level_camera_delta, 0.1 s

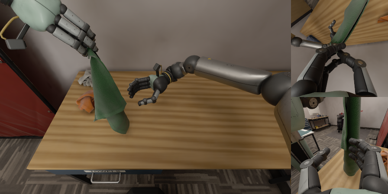R -35 395 346, -80 12 -59, -59 1 80, 50, tips 0 -35 145, 23 33 147, 0 33 147, -23 33 147. L -153 171 332, 55 80 24, -71 30 64, 0, tips 0 2 142, 23 6 142, 0 -15 150, -23 8 141. Base. Head 0 49. Camera 1443, 0 75 66, 100 0 0

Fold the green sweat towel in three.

R494502497500500500501t500499500i500500500m500500500r500500500 L500500500t500485491i500501499m500523490r500500500 B500500500 E500501
